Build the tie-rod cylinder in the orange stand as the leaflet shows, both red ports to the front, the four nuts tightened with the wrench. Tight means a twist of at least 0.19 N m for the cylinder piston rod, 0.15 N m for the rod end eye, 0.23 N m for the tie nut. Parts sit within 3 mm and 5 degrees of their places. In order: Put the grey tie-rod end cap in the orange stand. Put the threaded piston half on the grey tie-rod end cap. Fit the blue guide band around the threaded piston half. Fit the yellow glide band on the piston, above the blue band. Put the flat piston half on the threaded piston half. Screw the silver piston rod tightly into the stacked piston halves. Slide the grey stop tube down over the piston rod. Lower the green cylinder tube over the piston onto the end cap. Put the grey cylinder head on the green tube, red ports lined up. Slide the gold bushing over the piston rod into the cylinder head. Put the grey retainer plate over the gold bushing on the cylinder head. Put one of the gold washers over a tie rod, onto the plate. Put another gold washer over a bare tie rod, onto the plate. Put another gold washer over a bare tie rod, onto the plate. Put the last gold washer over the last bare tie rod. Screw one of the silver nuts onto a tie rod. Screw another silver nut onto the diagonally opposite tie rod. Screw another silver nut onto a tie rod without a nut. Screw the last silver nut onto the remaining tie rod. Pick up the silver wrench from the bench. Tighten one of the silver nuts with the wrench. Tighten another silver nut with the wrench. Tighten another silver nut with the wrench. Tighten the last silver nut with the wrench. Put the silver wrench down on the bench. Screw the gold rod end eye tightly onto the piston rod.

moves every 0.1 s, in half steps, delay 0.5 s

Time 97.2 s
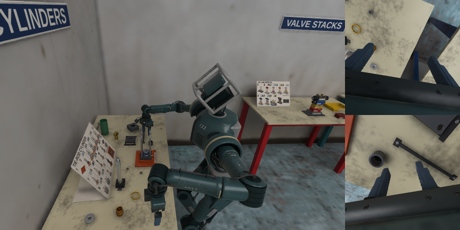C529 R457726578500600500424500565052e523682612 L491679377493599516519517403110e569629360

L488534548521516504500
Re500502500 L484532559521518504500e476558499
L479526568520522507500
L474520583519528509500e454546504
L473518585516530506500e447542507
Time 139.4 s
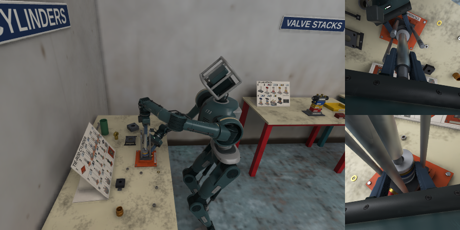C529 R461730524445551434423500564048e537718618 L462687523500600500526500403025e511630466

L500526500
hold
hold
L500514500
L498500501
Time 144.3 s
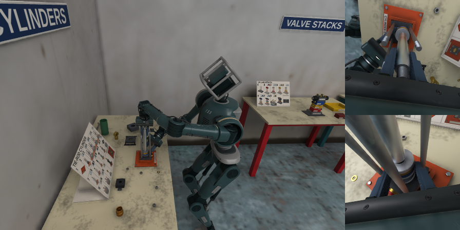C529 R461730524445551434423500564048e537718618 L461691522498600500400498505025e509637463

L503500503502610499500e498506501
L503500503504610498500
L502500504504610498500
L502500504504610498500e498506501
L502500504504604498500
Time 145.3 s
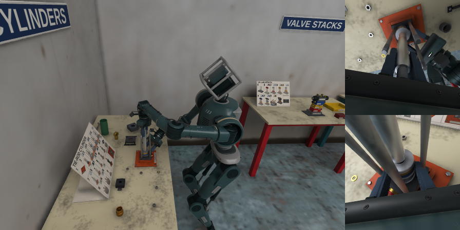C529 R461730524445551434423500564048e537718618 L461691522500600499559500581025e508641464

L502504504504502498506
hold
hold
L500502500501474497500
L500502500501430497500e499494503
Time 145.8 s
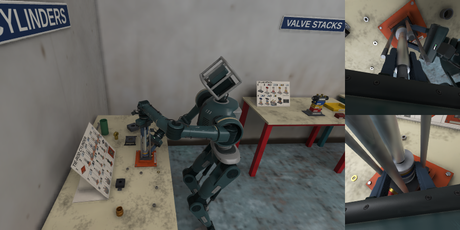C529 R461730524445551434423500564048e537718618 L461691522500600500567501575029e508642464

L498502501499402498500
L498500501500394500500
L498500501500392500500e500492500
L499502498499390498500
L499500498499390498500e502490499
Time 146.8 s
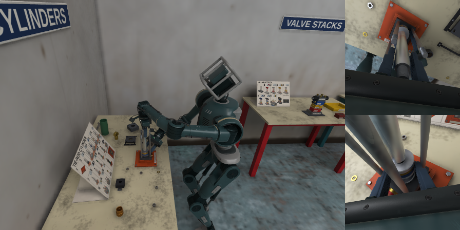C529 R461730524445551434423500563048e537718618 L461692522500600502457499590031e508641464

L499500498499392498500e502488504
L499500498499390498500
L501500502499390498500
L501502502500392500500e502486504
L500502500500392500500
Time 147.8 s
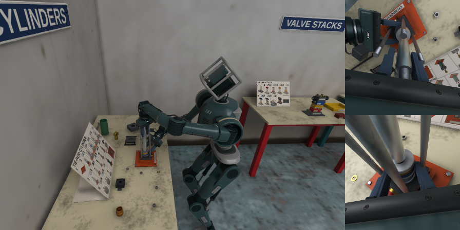C529 R461730524445551434423500563048e537718618 L461692522499600501450500413031e510635464

L498500501500390500500
L500500500499392498500
L498500501499392498500e503488507
L498502501500390500500
L498500501500390500500e505484507
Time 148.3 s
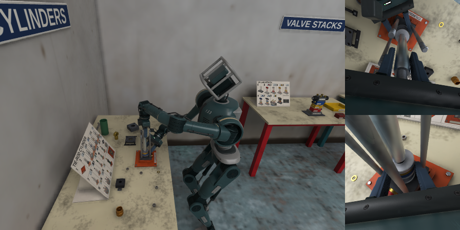C529 R461730524445551434423500563048e537718618 L461692522499600500541500409031e510632465

L497500499500392500500
L497500499499416498500
L500500500499460498500
L500502500500490500500
hold
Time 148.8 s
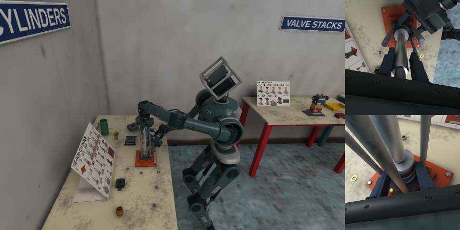C529 R461730523445551434423500563048e537718618 L461692523500600500599500489031e511629467

hold
L500500500500502500494
hold
R501512502 L501500502502500499494
hold
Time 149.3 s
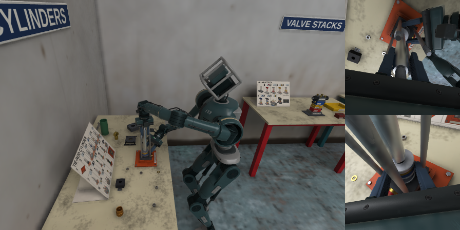C529 R461730523445551434423500563048e537718618 L461692523500600500593500537031e511627468

L503500503501500497494
hold
L503500501501526497500
L503500501501570497500e498506496
L503500501501600497500
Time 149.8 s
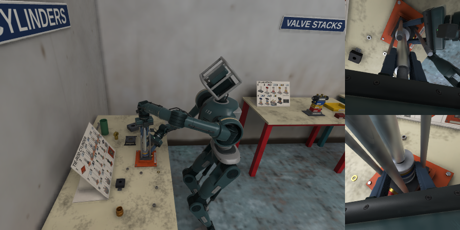C529 R461730524446551434423500563048e537718618 L461692522499600500593501537025e511627468

L504500500501610497500
L503500501501610497500e497514493
L503500501501610497500
L503500501502612499500
L503500501502612499500e499512492
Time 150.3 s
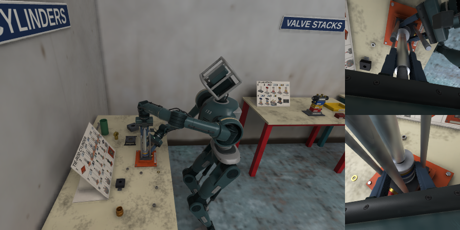C529 R461730524446551434423500563048e537718618 L461692522499600500600501504025e511627468

L501500502502610499500
L501500502502610499500
L500500500502612499500e498512494
L500500500502612499500
L501500502502610499500
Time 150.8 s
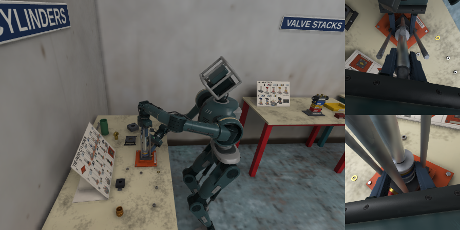C529 R461730524445551434423500563048e537718618 L461692522499600500545500411025e510632465

L499500503502610499500e498510496
L499500503502612499500
L500500504503610501500
L500500504504610500500e498508496
L500500504504612498500
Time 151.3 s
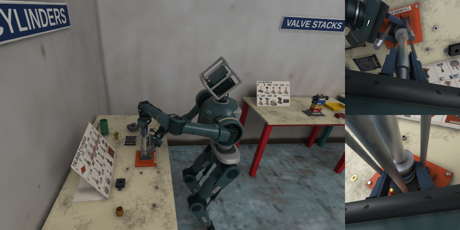C529 R461730524446551434423500563048e537718618 L461692522499600500445499416025e509636464

L500500506504612498500
L502500506504610498500e500510496
L502500506504610498500
L502500506504610498500
L502500506504612498500e499508498
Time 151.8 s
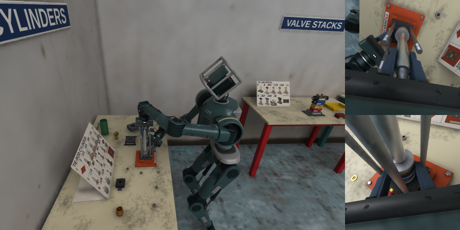C529 R461730524445551434423500563048e537718618 L461692522499600500400499505025e509638464

L502500506504612498500
L502500506504610498500
L502500506503610497500e499506503
L502500506503612497500
L504500505504612498500
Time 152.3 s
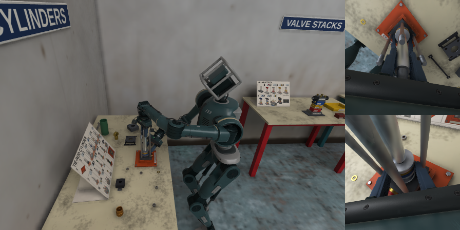C529 R461730524445551434423500563048e537718618 L461692522499600500454500589025e508640464

L503500503504586498500e499504498
L503500503503540497500
L503500503503510497500
L503500503
hold
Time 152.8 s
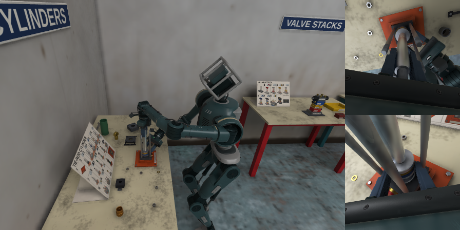C529 R461730524445551434423500563048e537718618 L461692522499600499554501584025e508642464

L503500503503500497510
L503500503503500497506
hold
hold
L498502501500476500500
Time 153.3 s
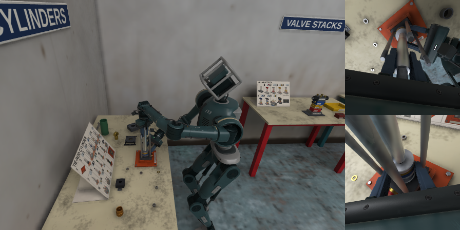C529 R461730524446551434423500563048e537718618 L461692522499600500568501573025e508642464

L498502501500432500500
L500500500499400498500e502492499
L499500498501390497500
L498500501500390500500
L498502501500392500500e500494500
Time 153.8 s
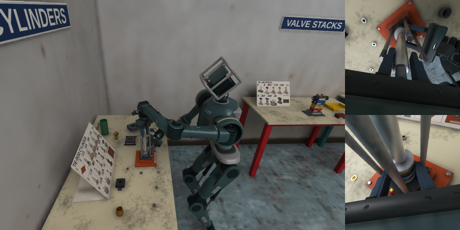C529 R461730524446551434423500563048e537718618 L461692522500600501563499578031e508642464

L497500499499392498500
L499500498499390498500
L499502498499390498500e502490499
L499502498500390500500
L499500498500390500500
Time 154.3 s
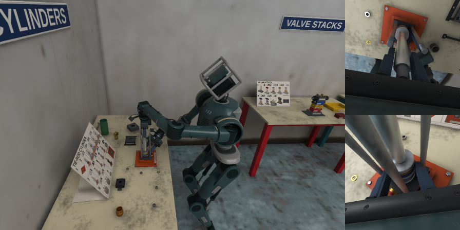C529 R461730524446551434423500563048e537718618 L461692523500600501469499595031e508641464

L500500500499390498500e503490501
L500500500499390498500
L500500500499390498500e503490501
L500502500500392500500
L500502500500392500500e502486504
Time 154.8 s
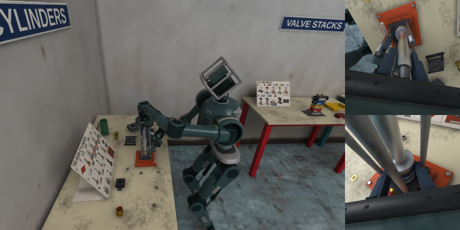C529 R461730524446551434423500563048e537718618 L461692522499600502405499530031e509639463

L500500500499390498500
L500500500501390497500
L498500501500390500500e502488504
L498500501500390500500
L501500502500392500500e502486506
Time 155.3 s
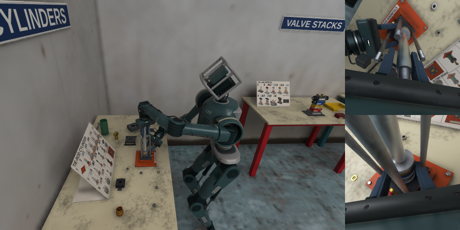C529 R461730524446551434423500563048e537718618 L461692522499600501426499433031e509637464

L500502500499390498500
L498500501499390498500e503486507
L497502499500390500500
L498502501500392500500e504486505
L498500501500390500500
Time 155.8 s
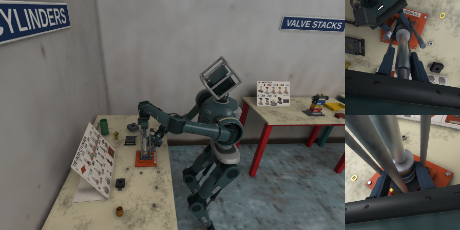C529 R461730524446551434423500563048e537718618 L461692522499600500521500402031e510633465

L498498501500390500500
L500502500501390497500e505484507
L498502501502416499500
L498500501500460500500
L499500498
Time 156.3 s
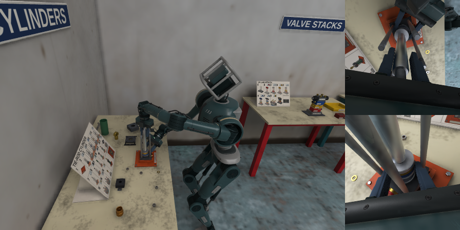C529 R461730524445551434423500563048e537718618 L461692523500600500595500468031e510630466

hold
hold
L500500500500500500494
hold
L501502502500500500494
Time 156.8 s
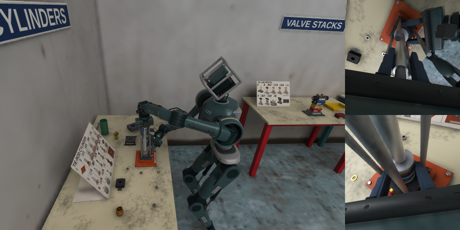C529 R461730524446551434423500563048e537718618 L461692523500600500593499538031e511627468

hold
L503500501501502497494
hold
L503500501501526497500
L503500503501570497500
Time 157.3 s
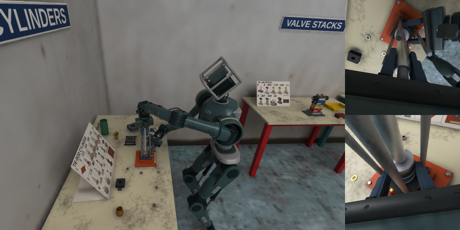C529 R461730524446551434423500563048e537718618 L461692522499600500593501538025e511627468

L503500503501600497500e496514495
L503500501501608497500
L503500501502610499500
L503500501502612499500e497512493
L503500501502612499500
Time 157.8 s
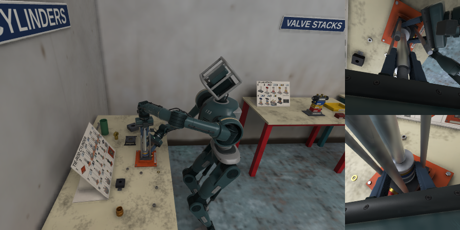C529 R461730524446551434423500563048e537718618 L461692522499600500599501514025e511628467

L503500501500610500500
L501500502502610499500e498514494
L500502500502610499500
L501502502502610499500e498510496
L501500502502610499500
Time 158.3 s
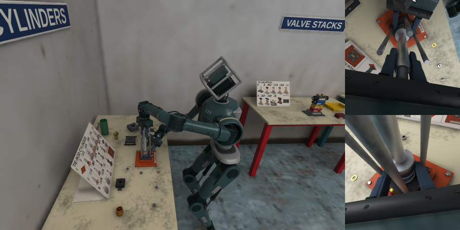C529 R461730524446551434423500563048e537718618 L461692522499600500570500429025e510631466

L501500502503610501500
L499500503503610501500e498512494
L499502503502610499500
L500502504503610501500e498508496
L500500504504610500500
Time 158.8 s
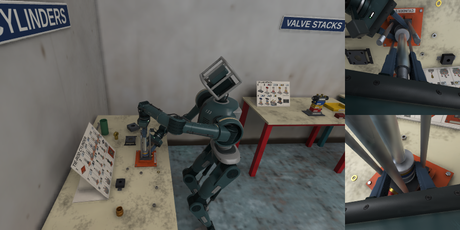C529 R461730524445551434423500563048e537718618 L461692522499600499464499407025e509635464

L500502504504610498500
L500500504504610498500e500510496
L502500504504612498500
L502500506504610498500
L502500506504610498500e499508498
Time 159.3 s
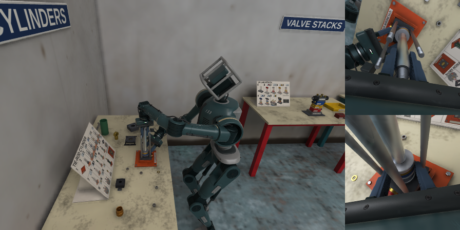C529 R461730524445551434423500563048e537718618 L461692522499600500401499484025e509638464

L502500506504610498500
L502500506504610498500
L502500506504610498500e498508501
L502500506504610498500
L502500506504610498500e500502500
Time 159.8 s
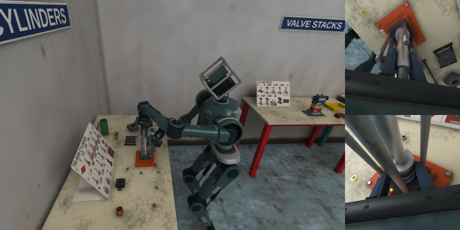C529 R461730524446551434423500563048e537718618 L461693522499600500437499577025e508640464

L502500506504610498500
L504500505504586498500
L503500503503542497500
hold
hold
